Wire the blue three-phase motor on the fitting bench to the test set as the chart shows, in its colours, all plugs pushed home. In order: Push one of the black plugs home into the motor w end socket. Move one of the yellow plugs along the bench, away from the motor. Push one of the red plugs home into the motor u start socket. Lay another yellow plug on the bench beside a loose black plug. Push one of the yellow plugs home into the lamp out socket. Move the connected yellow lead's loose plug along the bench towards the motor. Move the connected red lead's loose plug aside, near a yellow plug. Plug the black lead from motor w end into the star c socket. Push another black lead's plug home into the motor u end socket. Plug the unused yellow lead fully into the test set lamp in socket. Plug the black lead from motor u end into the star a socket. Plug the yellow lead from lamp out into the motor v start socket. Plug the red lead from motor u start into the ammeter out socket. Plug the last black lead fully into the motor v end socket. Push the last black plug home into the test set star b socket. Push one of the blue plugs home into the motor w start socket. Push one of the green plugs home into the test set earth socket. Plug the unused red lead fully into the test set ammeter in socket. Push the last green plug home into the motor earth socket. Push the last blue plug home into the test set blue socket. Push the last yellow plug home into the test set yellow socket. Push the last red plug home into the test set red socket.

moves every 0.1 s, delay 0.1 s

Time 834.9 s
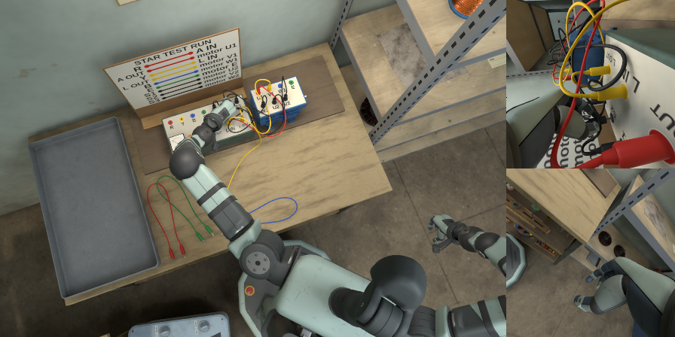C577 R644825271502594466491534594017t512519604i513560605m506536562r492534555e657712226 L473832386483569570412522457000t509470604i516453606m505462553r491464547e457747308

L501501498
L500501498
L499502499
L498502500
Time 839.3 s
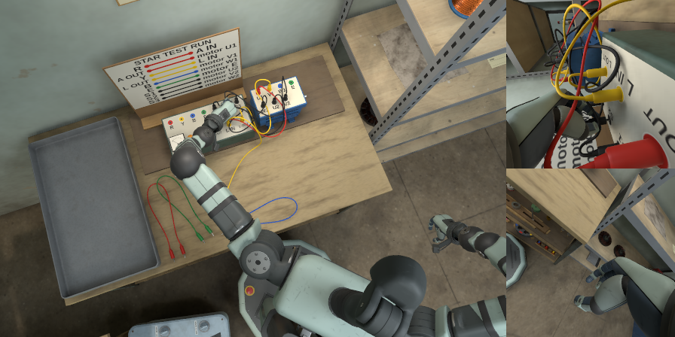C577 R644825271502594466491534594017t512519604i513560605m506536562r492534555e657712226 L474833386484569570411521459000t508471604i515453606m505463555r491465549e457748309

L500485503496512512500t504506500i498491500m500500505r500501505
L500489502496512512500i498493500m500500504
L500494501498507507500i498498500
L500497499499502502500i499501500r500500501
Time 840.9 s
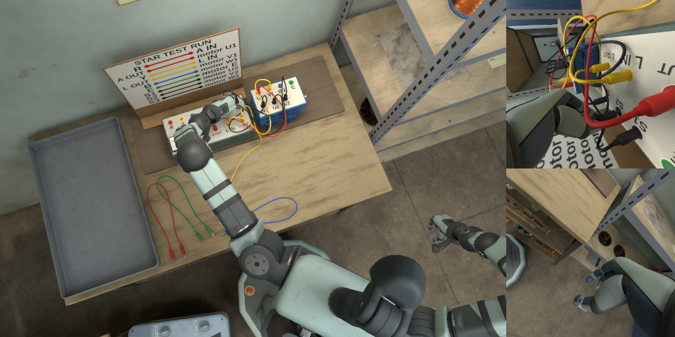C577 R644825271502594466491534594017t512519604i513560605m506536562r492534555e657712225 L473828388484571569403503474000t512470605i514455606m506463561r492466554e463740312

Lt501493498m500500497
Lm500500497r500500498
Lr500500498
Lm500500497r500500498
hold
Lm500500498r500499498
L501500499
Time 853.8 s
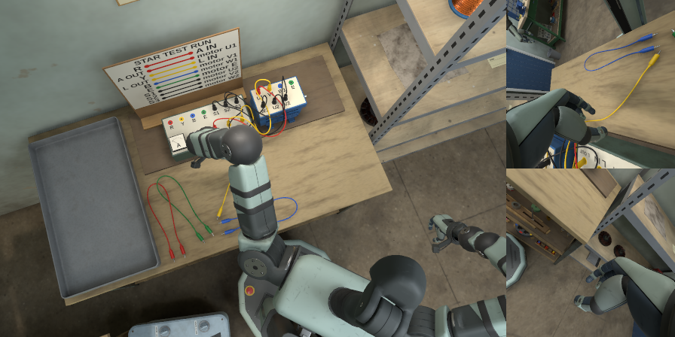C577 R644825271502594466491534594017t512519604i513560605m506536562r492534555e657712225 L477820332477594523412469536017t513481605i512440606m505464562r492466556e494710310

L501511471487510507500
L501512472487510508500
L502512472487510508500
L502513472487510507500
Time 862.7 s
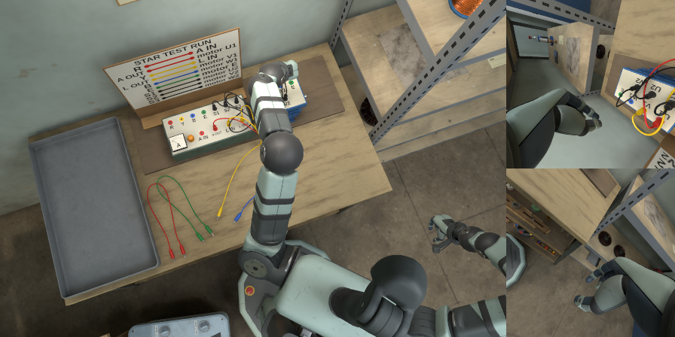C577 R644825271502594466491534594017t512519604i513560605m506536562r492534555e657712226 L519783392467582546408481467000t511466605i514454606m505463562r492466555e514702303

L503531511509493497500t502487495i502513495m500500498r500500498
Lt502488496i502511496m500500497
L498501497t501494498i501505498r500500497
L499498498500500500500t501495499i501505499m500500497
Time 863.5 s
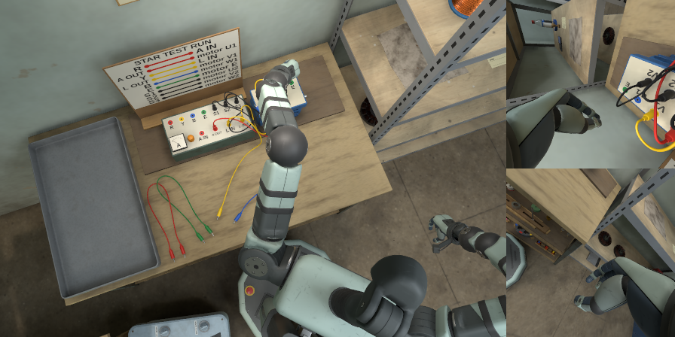C577 R644825271502594466491534594017t512519604i513560605m506536562r492534555e657712225 L520792398465579551411488457000t511465605i514456606m505463557r492466551e517709309

L507500472502496499500t501514500i499487500m500500505r500500504
L509502463502495499500t501514500i499487500
L510506459502494499500
L509510460503494499500t500504500
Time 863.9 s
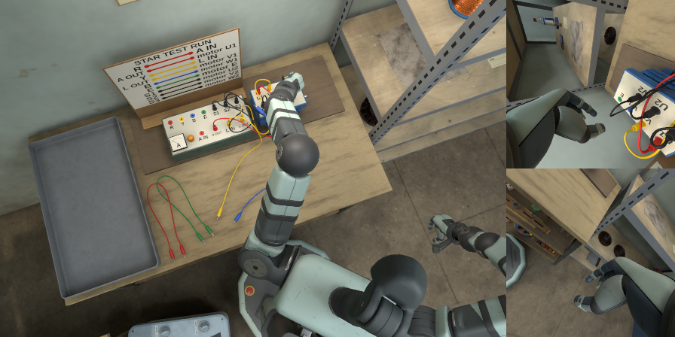C577 R644825271502594466491534594017t512519604i513560605m506536562r492534555e657712225 L524793385463578551413491451011t513477604i513444605m505463562r492466555e522703302

L507513461503494499500t500501500
L506515462502494499500
L505518462502494499500
L504519463502494499500e521505492
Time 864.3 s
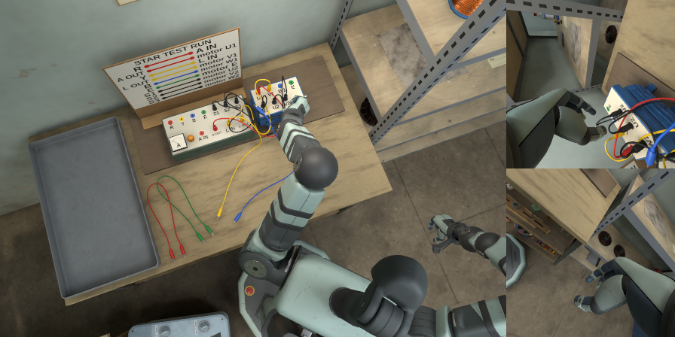C577 R644825271502594466491534594017t512519604i513560605m506536562r492534555e657712226 L527799368459576551418494443014t513479604i513442606m505463562r492466555e531701294

L503522464502494499500t500499500e514507498
L501525466502494499500e511511505
L499527472502494499500e511517512
L497526480502495499500e512522516
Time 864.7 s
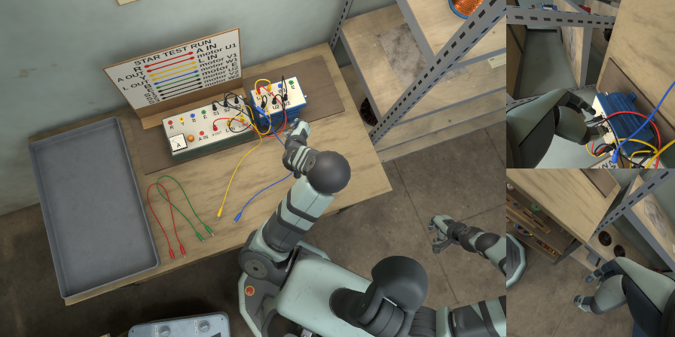C577 R644825271502594466491534594017t512519604i513560605m506536562r492534555e657712226 L529809353456575550423498436014t513479604i513442606m505463562r492466555e538703293

L495523489502496499500e506522519
L493517497501497499500e503519516
L494510500501498500500e503512509
hold
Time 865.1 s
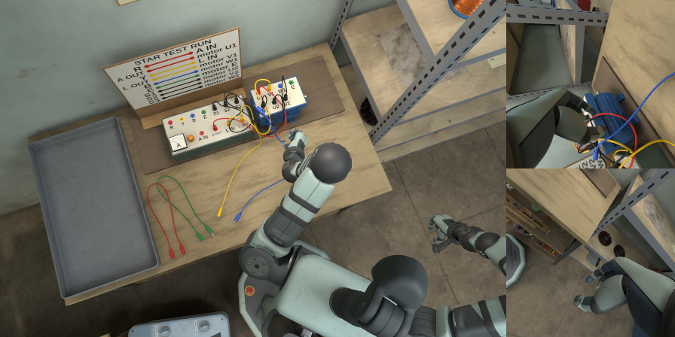C577 R644825271502594466491534594017t512519604i513560605m506536562r492534555e657712226 L527818349454575549427500432013t513478604i513442606m505463562r492466555e541712300

hold
hold
hold
hold
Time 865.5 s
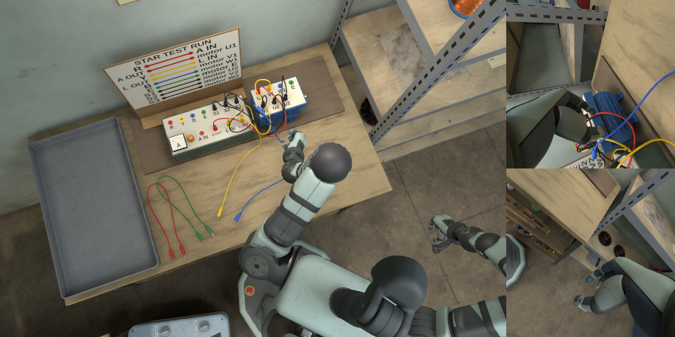C577 R644825271502594466491534594017t512519604i513560605m506536562r492534555e657712225 L527818349454574549427500431013t513478604i513442606m505463562r492466555e541713301

L497502502t500498500i500502500
L495505503501500500500t500495500i500504500
L493509505502500501500t500498500i500503500
L491512507502500502500t500496499i500504499
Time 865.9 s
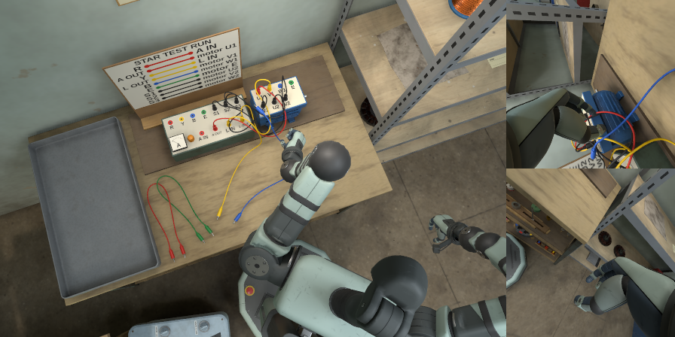C577 R644825271502594466491534594017t512519604i513560605m506536562r492534555e657712225 L526820351454573550427500431010t513476604i513444606m505463562r492466555e541715302

L490512508502501502500t499500500i500501500
L490512508502501502500t500499500i500502500
L491512508502500501500t501494499i501506499m500500499r500500499
L490512507502500501500t502488496i502512496m500500497r500500498
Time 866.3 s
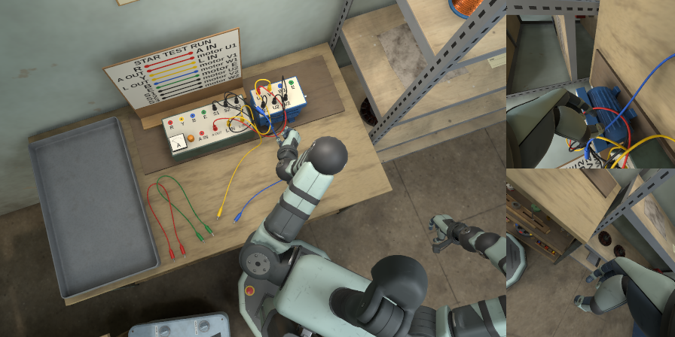C577 R644825271502594466491534594017t512519604i513560605m506536562r492534555e657712225 L522825354452570552427500432007t512474604i513447605m505463562r492466555e541721307

L490512507502500502500t500501500i500499500m500500501r500500501
L491511508502501502500t499504502
L492510507502501501500m500500502
L493509506501500501500i499497501
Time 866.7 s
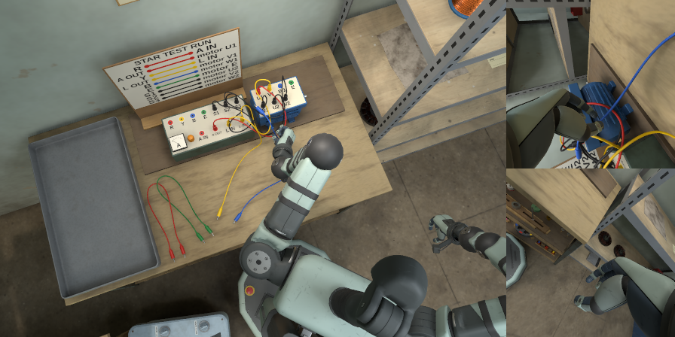C577 R644825271502594466491534594017t512519604i513560605m506536562r492534555e657712225 L518830358450568554426500433004t513472604i514449605m505463562r492466555e541728311

L493507505t500501500
L495505504
hold
hold
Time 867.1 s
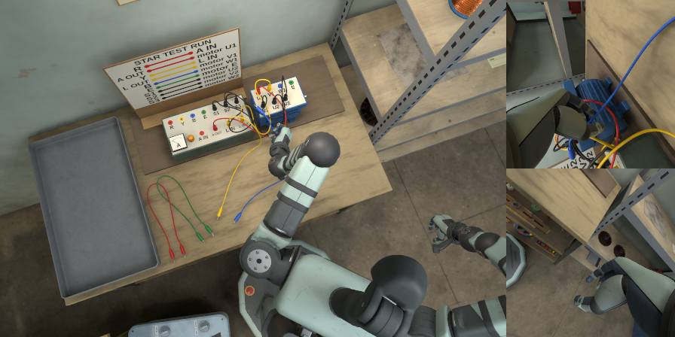C577 R644825271502594466491534594017t512519604i513560605m506536562r492534555e657712225 L516833361450567555426500432006t512474605i513447606m505463563r492466556e540732313

hold
Lt500496500i500503500
Lt500495500i500505500
L499500499t500495500i501505500
Lt500495500i501505500
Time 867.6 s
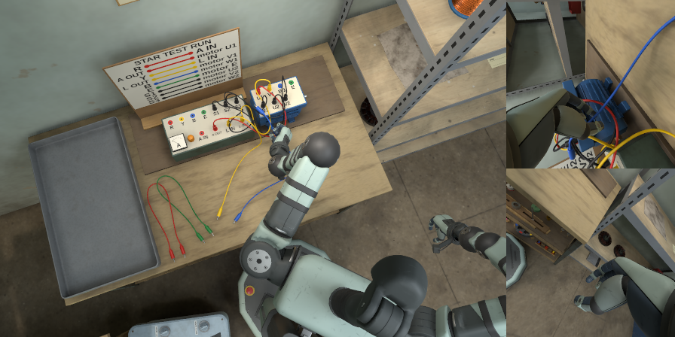C577 R644825271502594466491534594017t512519604i513560605m506536562r492534555e657712225 L516833361450567555426500432001t513470605i513450606m505463562r492466556e540732313

Lt500495500i501505500
Lt500495500i500505500
Lt500497499i500504499
Lt501491497i502510497m500500498r500500498
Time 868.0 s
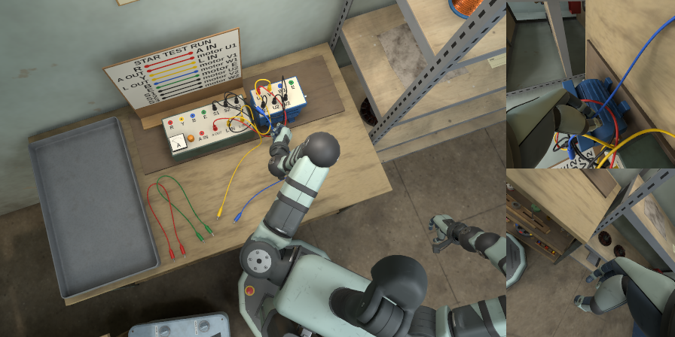C577 R644825271502594466491534594017t512519604i513560605m506536562r492534555e657712225 L516833361450567555426500432000t513465605i514455606m505463562r492466556e540732313

Lt502486495i503515494m500500497
Lt502483494i503515494r500500497
Lm500500497
Lt502485494r500500498
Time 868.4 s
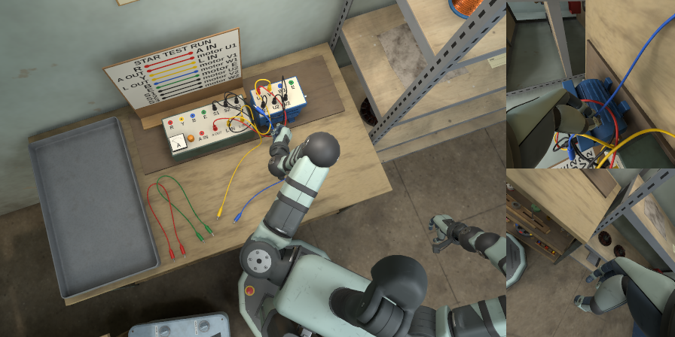C577 R644825271502594466491534594017t512519604i513560605m506536562r492534555e657712225 L516833361450567555426500432000t512464604i514457605m506463560r492466553e540732313

L500497498m500500497r500500498
L501494497r500500498
L502492497m500500497r500500498
L502490496r500500498
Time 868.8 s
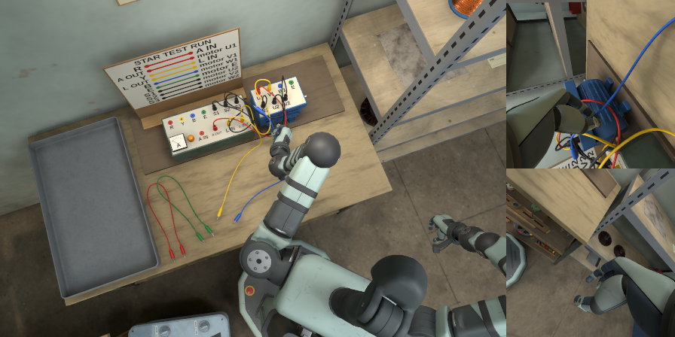C577 R644825271502594466491534594017t512519604i513560605m506536562r492534555e657712225 L516832360450567555426500432000t511464604i514457605m506463557r492466551e540731313

L502490496m500500498r500500498
L502491496m500500498r500499498
L501494497r500499498
L501496498m500499498
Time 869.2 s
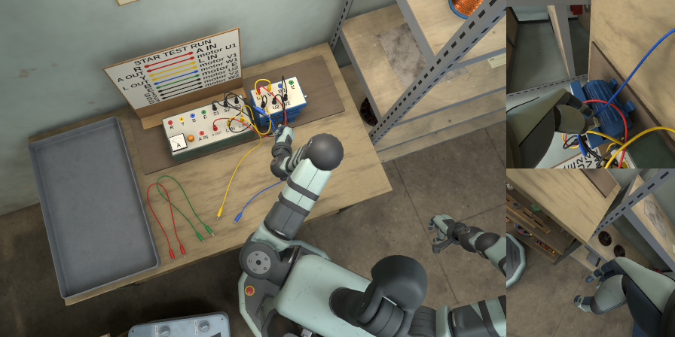C577 R644825271502594466491534594017t512519604i513560605m506536562r492534555e657712225 L517828359450567555426500432000t511464604i514457605m506463554r492465548e541727311

Lr500499499
L499499499
L499499499
hold
